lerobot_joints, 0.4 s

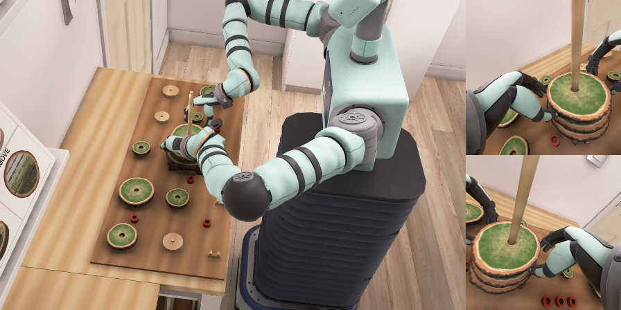R joints 87 41 -90 125 70 -106 173, 440 -26 110, 14 31 -94, 92 -39 1, 38, tips 13 14 104, 20 65 105, 5 65 105. L joints 83 66 -94 121 45 -37 115, 471 85 110, -8 -49 -87, -98 17 0, 38, tips 13 -14 105, 18 -65 105, 3 -65 105. Torso joints 243. Base. Camera 347 1019 1083, -2 -69 -72, -99 -8 10
{"right_j1.pos": 87.0, "right_j2.pos": 40.6, "right_j3.pos": -89.8, "right_j4.pos": 124.7, "right_j5.pos": 69.5, "right_j6.pos": -105.8, "right_j7.pos": 173.0, "right_grip.pos": 48, "right_thumb_x.pos": 12.6, "right_thumb_y.pos": 13.7, "right_thumb_z.pos": 104.3, "right_index_x.pos": 20.2, "right_index_y.pos": 64.9, "right_index_z.pos": 104.9, "right_middle_x.pos": 5.1, "right_middle_y.pos": 64.6, "right_middle_z.pos": 105.0, "left_j1.pos": 83.4, "left_j2.pos": 65.6, "left_j3.pos": -94.1, "left_j4.pos": 120.6, "left_j5.pos": 44.6, "left_j6.pos": -37.5, "left_j7.pos": 115.4, "left_grip.pos": 48, "left_thumb_x.pos": 12.8, "left_thumb_y.pos": -13.8, "left_thumb_z.pos": 104.7, "left_index_x.pos": 17.9, "left_index_y.pos": -64.9, "left_index_z.pos": 105.1, "left_middle_x.pos": 3.4, "left_middle_y.pos": -64.8, "left_middle_z.pos": 105.3, "t1.pos": 243.2, "forward.pos": 0.0, "left.pos": 0.0, "turn_left.pos": 0.0}

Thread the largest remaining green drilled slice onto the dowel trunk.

{"right_j1.pos": 86.3, "right_j2.pos": 40.0, "right_j3.pos": -90.1, "right_j4.pos": 124.1, "right_j5.pos": 68.2, "right_j6.pos": -105.6, "right_j7.pos": 173.1, "right_grip.pos": 29, "right_thumb_x.pos": 19.5, "right_thumb_y.pos": 16.6, "right_thumb_z.pos": 103.7, "right_index_x.pos": 21.0, "right_index_y.pos": 59.9, "right_index_z.pos": 104.3, "right_middle_x.pos": 5.2, "right_middle_y.pos": 64.8, "right_middle_z.pos": 105.0, "left_j1.pos": 82.2, "left_j2.pos": 64.7, "left_j3.pos": -93.5, "left_j4.pos": 120.4, "left_j5.pos": 43.4, "left_j6.pos": -38.0, "left_j7.pos": 116.3, "left_grip.pos": 28, "left_thumb_x.pos": 21.4, "left_thumb_y.pos": -19.9, "left_thumb_z.pos": 103.9, "left_index_x.pos": 18.4, "left_index_y.pos": -58.5, "left_index_z.pos": 104.8, "left_middle_x.pos": 3.5, "left_middle_y.pos": -64.8, "left_middle_z.pos": 105.3, "t1.pos": 243.2, "forward.pos": 0.0, "left.pos": 0.1, "turn_left.pos": 0.0}
